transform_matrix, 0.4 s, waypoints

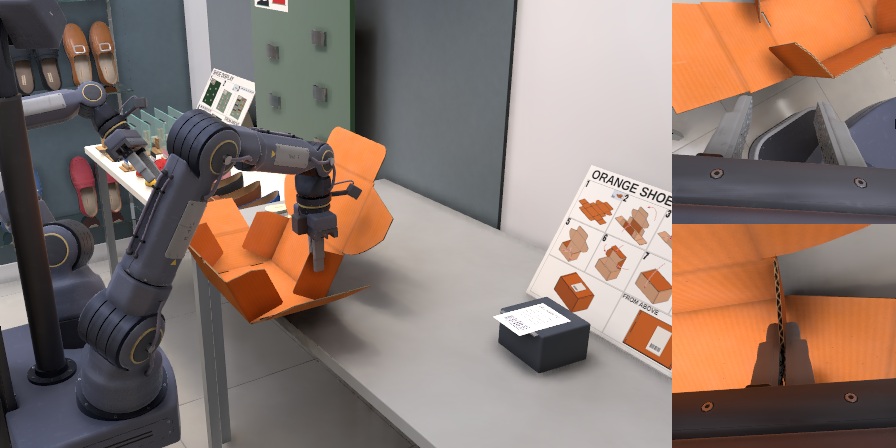R 488 -125 93, 1 -3 -100, -10 -99 3, 2. L 296 274 211, 39 -56 -73, -59 -76 26, 51. Base. Camera -227 -1323 738, 50 78 -37, 84 -54 -1
right matrix: 0.994 -0.104 0.015 0.488 -0.104 -0.994 -0.031 -0.125 0.018 0.030 -0.999 0.093; gripper: 0.002
left matrix: 0.705 -0.591 0.392 0.296 -0.332 -0.763 -0.555 0.274 0.627 0.261 -0.734 0.211; gripper: 0.051
base: 0.000 0.000 0.000

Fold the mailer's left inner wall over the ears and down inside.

right matrix: 0.994 -0.104 0.022 0.489 -0.104 -0.994 -0.033 -0.125 0.026 0.031 -0.999 0.092; gripper: 0.000
left matrix: 0.861 -0.316 0.398 0.315 0.053 -0.723 -0.689 0.326 0.505 0.614 -0.606 0.192
